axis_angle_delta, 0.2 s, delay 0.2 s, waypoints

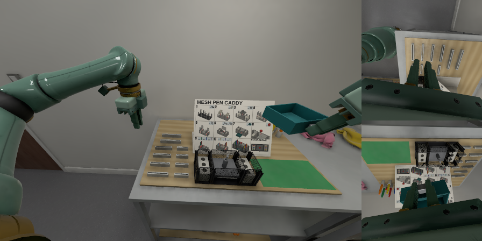R 481 -174 371, 36 25 -90, -57 82 0, 17. L 432 333 278, 0 0 -100, 98 18 0, 13. Base. Camera 150 35 546, 76 33 -56, 39 -92 0

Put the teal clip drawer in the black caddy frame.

right position: -1.0 0.5 -2.2; rotation: 0.56 0.68 0.47 0.3; gripper: 0.0
left position: 0.0 0.0 0.0; rotation: 0.87 -0.41 0.29 0.6
base: 0.0 0.0 -0.1
